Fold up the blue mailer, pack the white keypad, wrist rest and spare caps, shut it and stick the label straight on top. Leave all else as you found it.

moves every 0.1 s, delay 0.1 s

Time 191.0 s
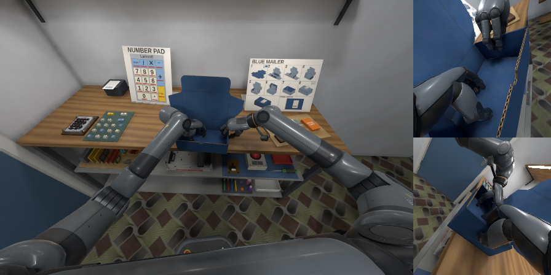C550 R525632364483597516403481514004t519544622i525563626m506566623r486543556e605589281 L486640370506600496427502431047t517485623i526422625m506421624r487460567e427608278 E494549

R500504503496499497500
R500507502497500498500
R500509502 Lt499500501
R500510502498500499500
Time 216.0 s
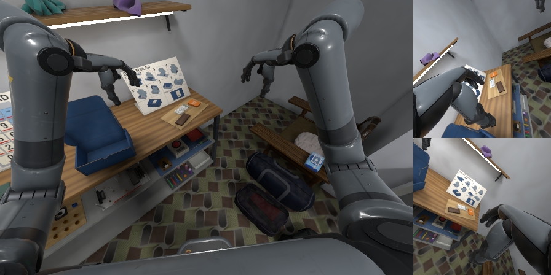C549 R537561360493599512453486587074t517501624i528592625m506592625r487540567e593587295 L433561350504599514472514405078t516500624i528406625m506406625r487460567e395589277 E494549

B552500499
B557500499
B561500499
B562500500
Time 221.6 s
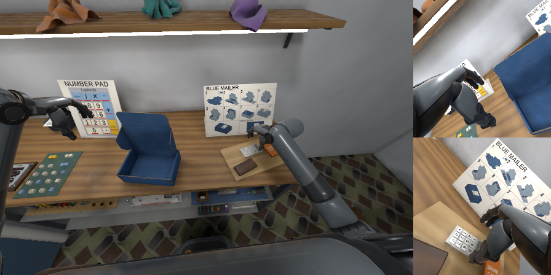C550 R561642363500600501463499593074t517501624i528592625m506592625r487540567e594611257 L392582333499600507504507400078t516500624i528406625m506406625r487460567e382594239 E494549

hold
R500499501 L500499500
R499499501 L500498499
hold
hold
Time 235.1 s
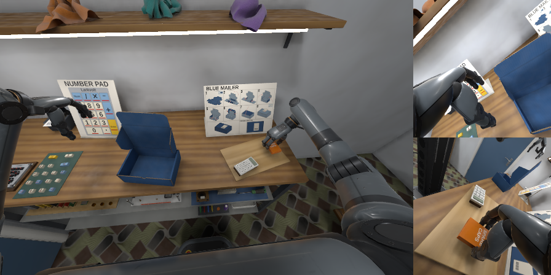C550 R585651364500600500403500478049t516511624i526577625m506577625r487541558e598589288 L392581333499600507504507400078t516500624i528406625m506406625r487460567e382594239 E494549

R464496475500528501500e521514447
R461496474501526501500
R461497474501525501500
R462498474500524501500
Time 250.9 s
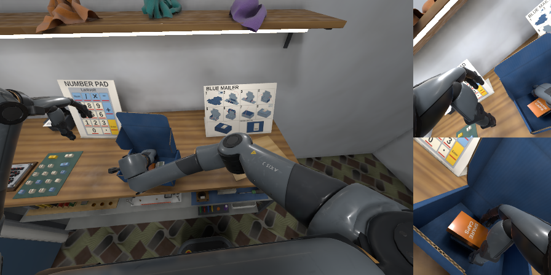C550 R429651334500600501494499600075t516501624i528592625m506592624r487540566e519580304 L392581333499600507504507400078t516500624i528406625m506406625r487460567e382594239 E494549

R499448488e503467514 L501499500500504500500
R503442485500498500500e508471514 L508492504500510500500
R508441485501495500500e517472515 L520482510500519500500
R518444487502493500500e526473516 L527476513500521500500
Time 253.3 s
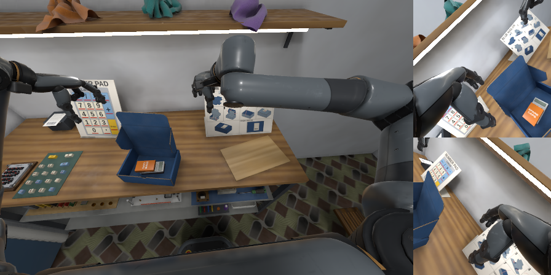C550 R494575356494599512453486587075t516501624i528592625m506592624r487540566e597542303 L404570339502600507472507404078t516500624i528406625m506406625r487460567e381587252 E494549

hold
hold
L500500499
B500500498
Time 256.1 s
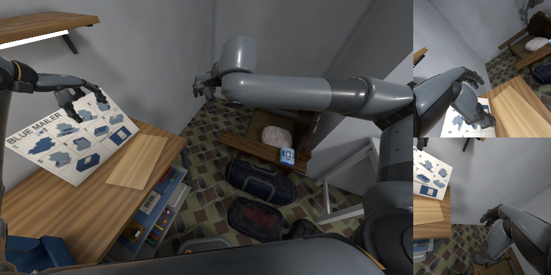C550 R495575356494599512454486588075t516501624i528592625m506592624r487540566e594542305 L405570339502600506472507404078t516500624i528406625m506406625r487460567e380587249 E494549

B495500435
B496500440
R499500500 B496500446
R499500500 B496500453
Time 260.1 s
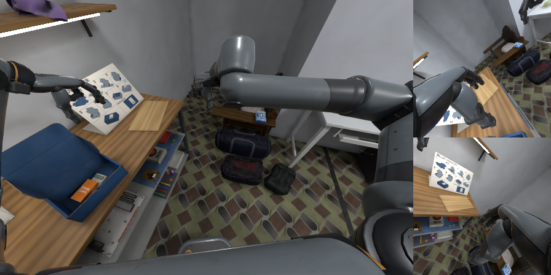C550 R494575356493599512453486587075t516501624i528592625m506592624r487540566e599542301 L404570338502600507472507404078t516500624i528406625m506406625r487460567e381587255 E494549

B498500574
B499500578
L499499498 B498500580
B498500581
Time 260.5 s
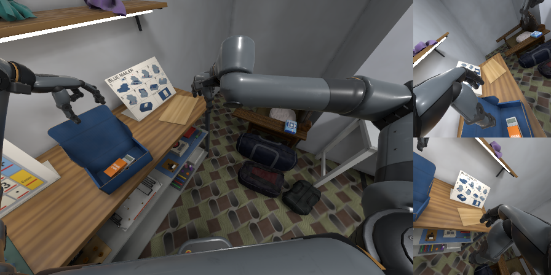C550 R494575356493599512453486587075t516501624i528592625m506592624r487540566e599542300 L404570338502600507473507404078t516500624i528406625m506406625r487460567e382587255 E494549

B498500578
B499500575
B499500572
B498500567
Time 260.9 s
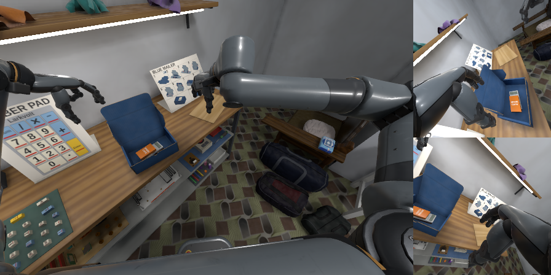C550 R494575356494599512453486587075t516501624i528592625m506592624r487540566e599542300 L404570338502600507473507404078t516500624i528406625m506406625r487460567e382587255 E494549

B498500559
L501500500 B499500551
B499500542
R502500501 L502499501 B499500533
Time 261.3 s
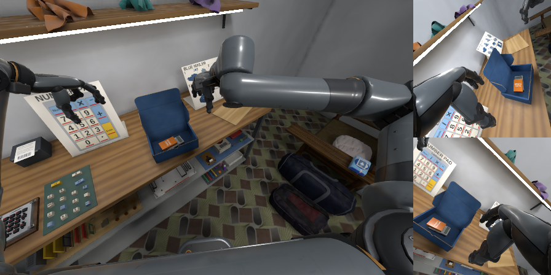C550 R494575356494599512453486587075t516501624i528592625m506592624r487540566e598542302 L404570339502600507473507404078t516500624i528406625m506406625r487460567e381587254 E494549

L502499501 B500500522
R502500500 B500500511
R502500500 L502500501500501500500
R502500500
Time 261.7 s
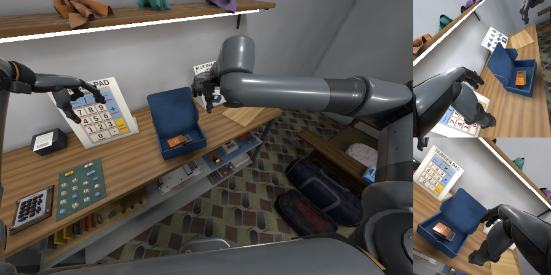C550 R494575356494599512453486587075t516501624i528592625m506592624r487540566e597542303 L404570339502600507473507404078t516500624i528406625m506406625r487460567e381587252 E494549

hold
hold
hold
hold
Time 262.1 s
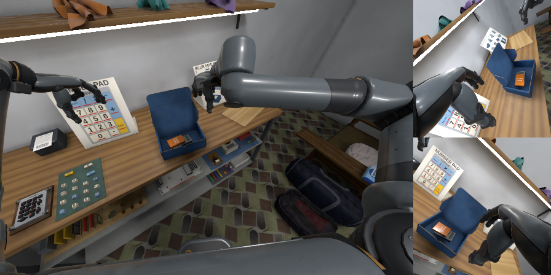C550 R494575356493599512453486587075t516501624i528592625m506592624r487540566e597542303 L404570339502600507472507404078t516500624i528406625m506406625r487460567e380587252 E494549

R490503512502501501500t500506500i500496500m500494500 L504501514500495500500t500494500i499506500m500505500
R479506525504502502500t500511500i499490500m500489500 L510503530500490500500t500489500i499512500m500511500
R471509535505502502500t500512500i499489500m500488500 L512507542500486500500t500488500i499512500m500512500
R467510541506503503500t500511500i499489500m500489500 L513512547500482500500t500489500i499512500m500512500
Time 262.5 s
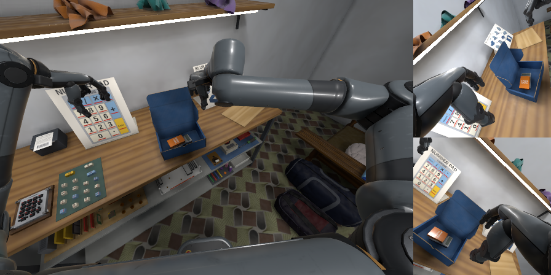C550 R488576364492598516455482588060t516508624i527585625m506584625r487540566e592544307 L407571347501600506482507402062t516493624i527415625m506413625r487460567e381585257 E494549

R466510542507504504500t500503500i500496500m500495500 L512517545500479500500t500491500i500505500m500505500
R469510541508504504500t500502500i500496500m500497500e465511516 L511521540500477500500t500497500i500504500m500505500
R473509540508503504500t500503500 L509529533501477500500t500498500m500503500
R477507539508503504500t500501500m500499500 L508536526501478500500i500502500
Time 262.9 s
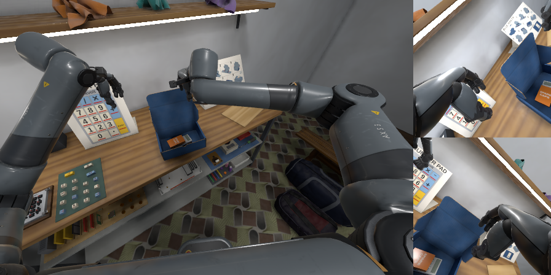C550 R474581381489596526461472588046t517515624i526578625m506577625r487540566e577550314 L412579365500600505514505401045t517484624i526423625m506422625r487460567e385582268 E494549

R482508535t501510499i500494499m500494499r500500498 L505539518501481500500t501490499i500506500m500505499r500500498
R487507530t500502500i500498500m500499500r500500501 L501535510501486500500t500498500i500501500m500501500r500500499
R490504524i500501500m500501500r500500501 L500521503501492500500t500501500i500499500r500500501
R492502518 L500506500r500500501
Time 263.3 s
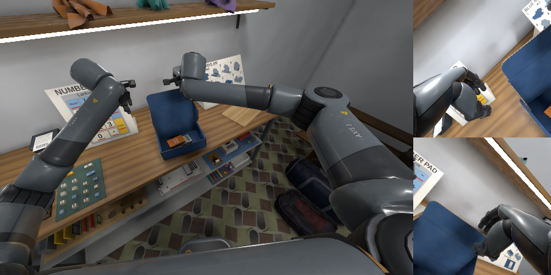C550 R467584396487594530463467587037t517520623i526574625m506574624r487540566e565554317 L413595372499600505538505407037t517479623i526426625m506426624r487460566e391587271 E494549

R496500510t500498500 Lm500499500
hold
hold
hold
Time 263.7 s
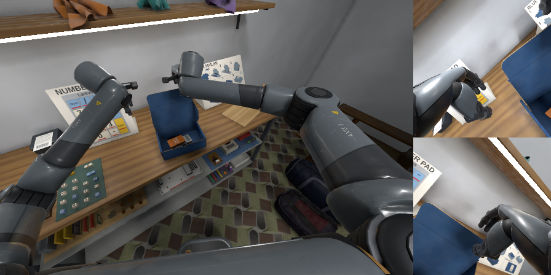C550 R465585400487594531463466587042t517518624i526576625m506576624r487540567e560554319 L413595372498600505539506408041t517482623i526424625m506424625r487460567e391588272 E494549

hold
hold
L499500499
R499500499
hold
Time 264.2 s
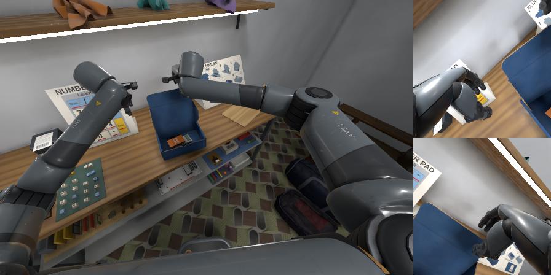C550 R465585400487594531463466587042t517518623i526576625m506576624r487540567e560554319 L412595372498600505539506408041t517482623i526424625m506424625r487460567e391588272 E494549

hold
hold
R500506501t500505500i500495500m500495500
R500513501e498503501
R500518502t500505500i499495500m500495500
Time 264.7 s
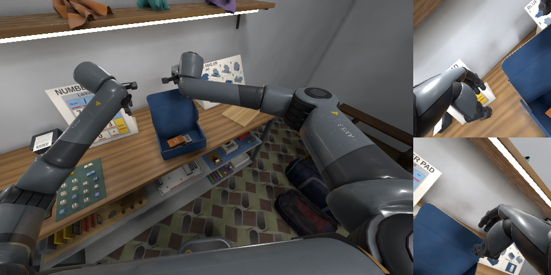C550 R465586400487594531463466587040t517518624i526575625m506575624r487540567e560555319 L412595372498600505539506408041t517482623i526424625m506424625r487460567e391588271 E494549

R500517502t500504500i499495500m500495500
R500511501t500504500i499494500m500495500
R500504500t500504500i499494500m500495500
Rt500504500i499494500m500495500
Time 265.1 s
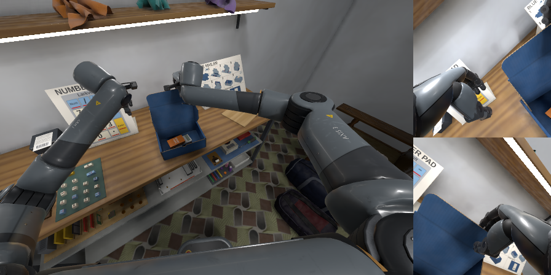C550 R465592401487594531464466587027t517524624i525568625m506568624r487540567e559557318 L413595372498600505539506408041t517482623i526424625m506424625r487460567e391588271 E494549

Rt500504500i499494500m500495500
Rt500504500i499494500m500495500
Rt500504500i499494500m500495500
Rt500505500i499493500m500495500
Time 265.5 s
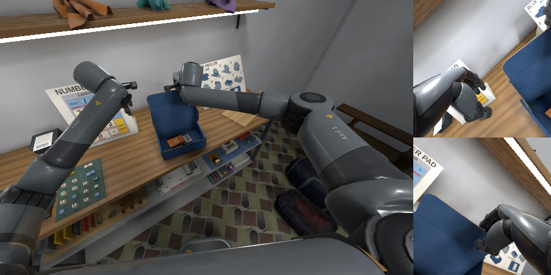C550 R465592401487594531463466587016t517529624i525561625m506561625r487540567e559558318 L413595372498600505539506408041t517482623i526424625m506424625r487460567e391588272 E494549

Rt500505500i499493499m500495500
Rt500505500m500495500
R500500500501501500500t500505500i500497499m500495500
R501500499503501501500t500503500i500499500m500496500
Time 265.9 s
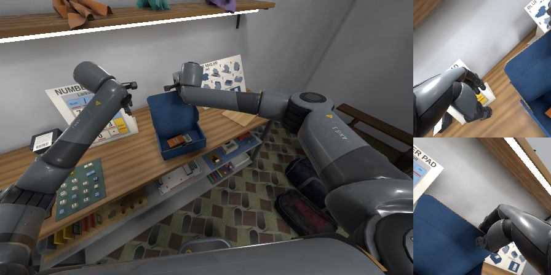C550 R465592401487594531463466587003t517534624i524553625m506555625r487540567e559557318 L412595372498600505539506408041t517482623i526424625m506424625r487460567e391588271 E494549

R501501498506500503500t500504499i500497499m500499499r500500499
R502502497511500505500t501508497i500495498m500497498r500500497
R503503496515500506500t501511496i499493497m500496497
R504504494517500507500r500500497
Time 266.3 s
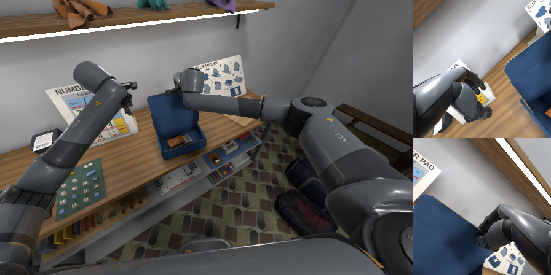C550 R465592400483590540466456583001t517536624i524553625m506554625r487540566e562561317 L413595372498600505539506408041t517482623i526424625m506424625r487460567e391588271 E494549

R504506493518500507500t501511496i499492497m500495497r500500497e513528490
R504508491518500507500r500500497e511528489
R505510490517500507500r500500497
R505514489517500507500
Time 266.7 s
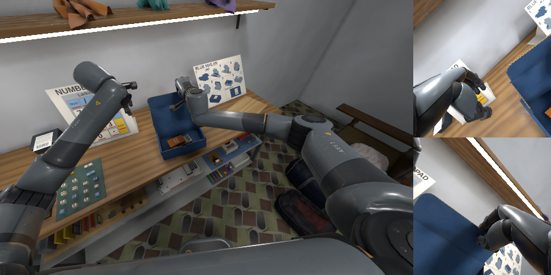C550 R466593398475574562472433569000t517537623i524554625m506553624r487540562e568573314 L412595372498600505539506408041t517482623i526424625m506424625r487460567e391588272 E494549

R505518490517500507500i499492497r500501497
R505525490517500507500
R505532491516500506500
R504536494513499505500t502506499i499489497m500492497r500501498 L499502503499500500500
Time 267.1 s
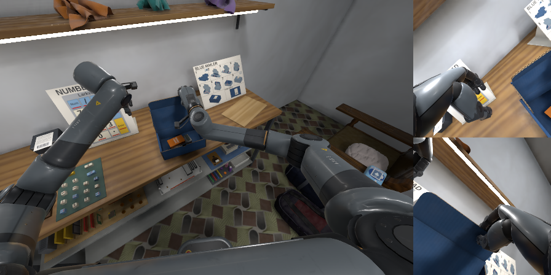C550 R468596393468553579480415549000t517540622i524555625m506555625r487541558e570586308 L412595372498600506539506408041t517482623i526424625m506424625r487460567e391588272 E494549

R503536496510499504500e494511495
R502531498507500503500i499488496r500501499
R501525500505500502500 L500500501
R500517501t501511496i499491496m500494497
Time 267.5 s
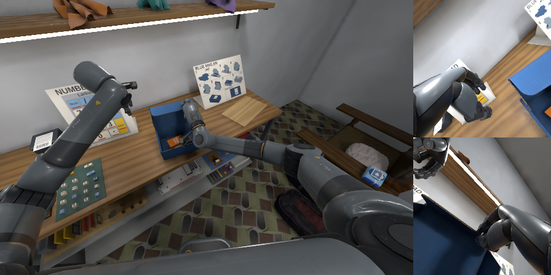C550 R469607390464536586486407533001t517536624i524553625m506554625r486542557e568591304 L412595372498600505539505408041t517482623i526424625m506424625r487460567e391587272 E494549

hold
hold
hold
L513502511
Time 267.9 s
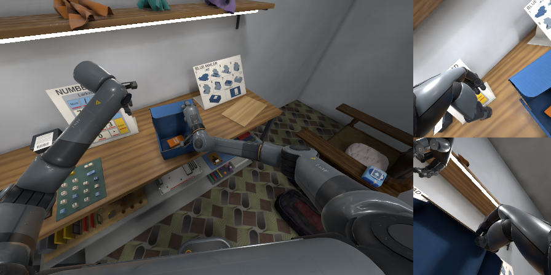C550 R469609390464532587488405530003t517536624i524554625m506556625r486543557e566592305 L412595372498600505539505408041t517482623i526424625m506424625r487460567e391588273 E494549

L529502520
L540503528
L545506531501500501500
L543509528500501500500
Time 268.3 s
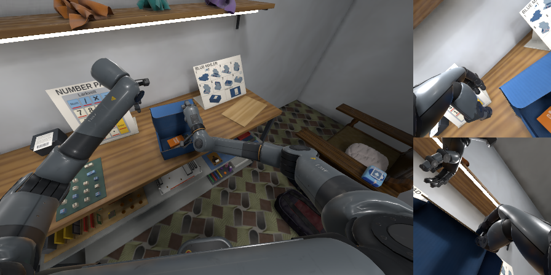C550 R469609390464532588488405530003t517536624i524554625m506556625r486543557e566592305 L423595379498600505539505408041t517482623i526424625m506424625r487460567e398587281 E494549

L537512523499501499500
L527515516497500498500
L517518511495500498500
L510518508495500498500
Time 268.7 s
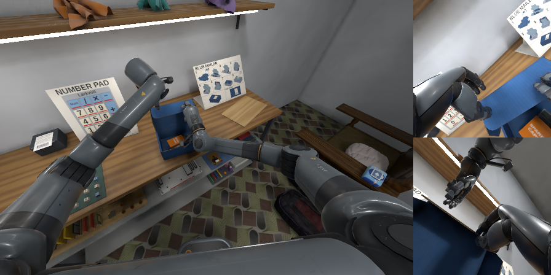C550 R469609390464532588488405530003t517536624i524555625m506556625r486543557e566592305 L439600389499600502538502408041t517482623i526424625m506424625r487460567e409585290 E494549

L506516506496500498500
L502509503
L500504502
hold
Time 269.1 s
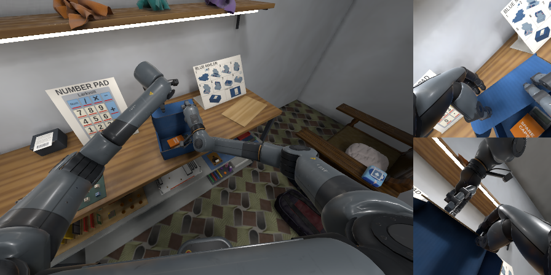C550 R469609390464532588488405530003t517536624i524555625m506556625r486543557e566592305 L443606390501600496538496408041t517482623i526424625m506424625r487460567e413586292 E494549

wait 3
L499502502
L499502503
hold
hold
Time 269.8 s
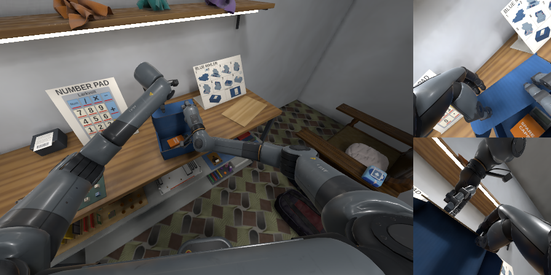C550 R469610390464532588488405530003t517535624i524554625m506556625r486543557e566592305 L442606391501600497538496408042t517483624i526424625m506424625r487460567e413586292 E494549

R500509502t501510497i499491497m500494498 L500504502t500499500
R500511502t500504499i500496499m500497499 L500505501
R501511501t500500499i500501500m500501500 L500507500
R501511499t500499500 L500508500
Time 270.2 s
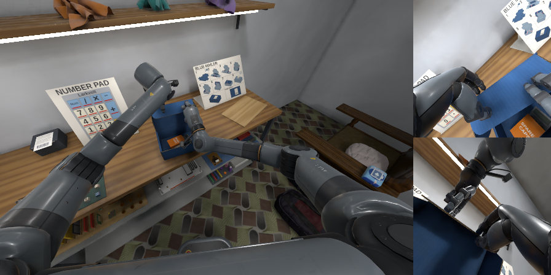C550 R469610390464532587488405530005t517535624i524556626m506557625r486543557e566592305 L443607391501600496538496408041t517482623i526424625m506424625r487460567e413586292 E494549

R504510493i500500499m500500499 L500507500500499500500
R507508485t500499500i500500499m500500499 L500506498
R509506479t500498499i500503499m500502499 L500506497
R511503478499501500500t500491500i501513499m500509500r500499505 L500506497t501498500
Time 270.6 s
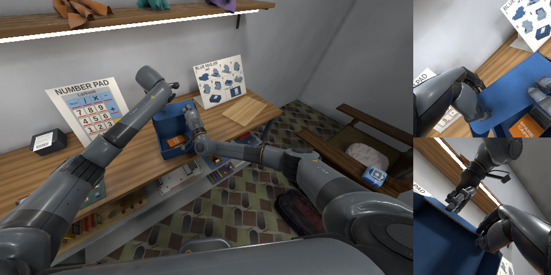C550 R471614386464534587487406532010t517532624i524558626m506559625r486543557e569594302 L443609389502600496539496408043t517484624i526424625m506424625r487460567e413587291 E494549

R514500484494503498500t500489500i501514499m500512500 L500505498t500498500
R517497491488505496500t500493500r500499505e522498492 Lt500498500
R523495497485505495500i500504500r500499505 Lt500498500
R529495500484505495500r500499505
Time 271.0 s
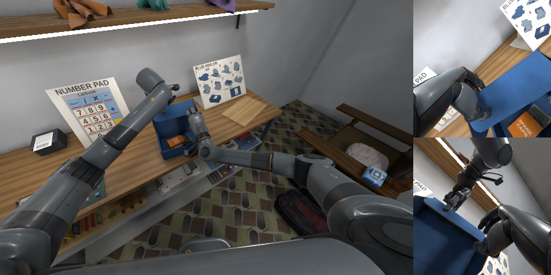C550 R477614379469543585486410541032t517522624i526571624m506570625r487541561e577595298 L443610389502600496539496408042t517483623i526424625m506424625r487460567e413588290 E494549

R532494503485506495500
R532494505485506495500i500499500e522486496
R527496508484505496500e518482500
R521498510483503497500 L500502500
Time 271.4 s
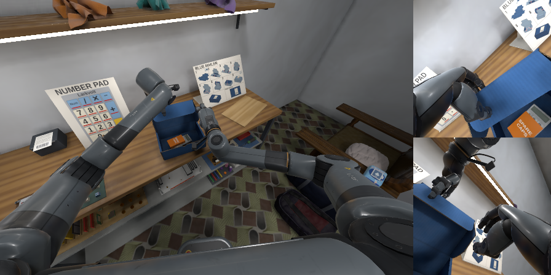C550 R491612379479564574483423562033t517522624i526572625m506572625r487540566e588590295 L443610389502600496539496408041t517482623i526424625m506424625r487460567e412588290 E494549

R517505512481501498500 L501504497503499501500
R515512514479499499500 L502505494506499503500
R514518515478498500500 L503505490508500504500
R513522516478497500500 L505506487509500504500t500499501
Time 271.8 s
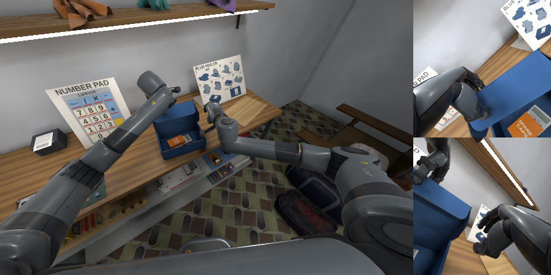C550 R500615383483583553482445581033t517522624i526571625m506572625r487540566e593583297 L443611387500600501540501408040t517481623i526424625m506424625r487460567e412590288 E494549

R510523516478497500500e497477514 L507509483512500505500t500500501e487515480
R506520516479498501500 L508511480515500506500e485516476
R501516513482497502500 L509511479515500506500t500501500
R496514510485496504500 L508510482512500505500t500502500
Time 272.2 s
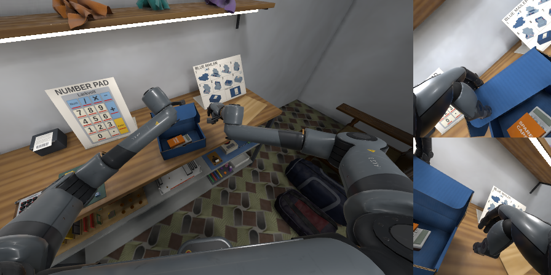C550 R504625389480595523478473594033t517522624i526571625m506572625r487540566e592574302 L446613381492598519539520410039t517480624i526424625m506424625r487460567e406596280 E494549

R491512507488496505500 L505508489507501503500
R487511504491495506500 Lt500502500
R485511501492495506500
R484509500492495506500 Lm500501500
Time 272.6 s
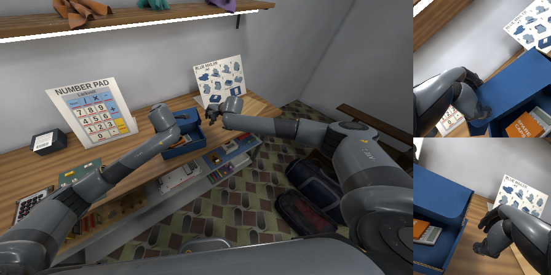C550 R500631391473596503473489596033t517522624i526571625m506572625r487540566e587570307 L448615376487595530537533413041t517482624i526424625m506423625r487460567e404599275 E494549

R485506498495497505500
R486505495498499503500
R489503495499500502500 Lm500501500
R491502496
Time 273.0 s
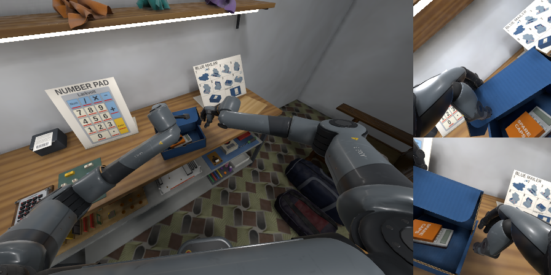C550 R493634390466594494468495595033t517522624i526571625m506572625r487540566e582571309 L448615376488595530537532413042t517482624i526424625m506424625r487460567e404599275 E494549

R495501498500500501500
hold
hold
hold
